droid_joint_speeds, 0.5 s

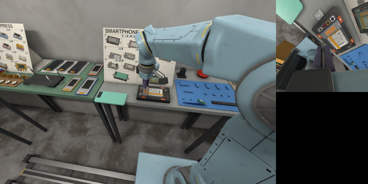R joints -17 3 18 104 -26 86 -51, 381 212 101, 1 0 -100, 88 -48 1, 7. Torso joints 258. Base. Head 8 46. Camera 20 196 427, 69 10 -72, 14 -99 0

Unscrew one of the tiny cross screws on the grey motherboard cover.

[-0.08, 0.02, -0.07, -0.02, -0.01, 0.01, 1.85, 1.00, 0.000, 0.000, 0.000, 0.000, 0.00, 0.00]
